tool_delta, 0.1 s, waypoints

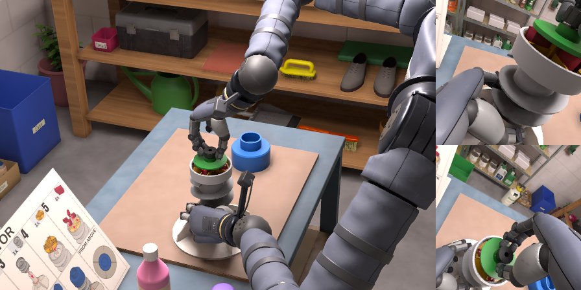R -44 814 1237, -1 100 0, -83 -1 55, 22, tips 15 26 125, 25 64 126, 6 63 125, -10 42 56, -22 41 51. L -44 967 1229, 13 53 84, 99 0 -15, 59, tips 15 -11 124, 24 -85 125, 7 -85 125, -10 -43 56, -22 -42 51. Base. Camera 1040, -2 54 84, 100 4 0

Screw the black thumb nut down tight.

R501500500501500484503t500498500i500503500m500503500r500500500l501499501 L499500501500500500486t500468493i498517498m499517496r500500500l500500500 B500500500
